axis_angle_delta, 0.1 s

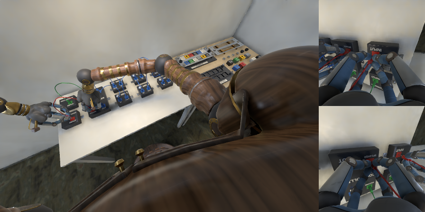R 626 246 76, 3 41 -91, 68 66 32, 13, tips 0 -16 176, 18 -3 178, -3 17 177, -12 0 175. L 619 402 87, 0 -41 -91, -69 67 -30, 12, tips 0 14 177, 17 3 178, -3 -17 178, -13 0 176. Base. Camera 95 -26 751, 42 -22 -88, -46 -89 0

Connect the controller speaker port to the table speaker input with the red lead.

right position: 0.0 0.0 -0.1; gripper: 0.0; thumb: 0.0 0.0 0.0; index: -0.4 0.3 -0.2; middle: 0.3 -0.4 -0.2; ring: 0.0 0.0 0.0
left position: 0.0 0.0 0.0; gripper: 0.0; thumb: 0.0 -0.1 -0.1; index: -0.5 -0.3 -0.3; middle: 0.3 0.4 -0.2; ring: 0.2 0.0 -0.1
base: 0.0 0.0 0.0
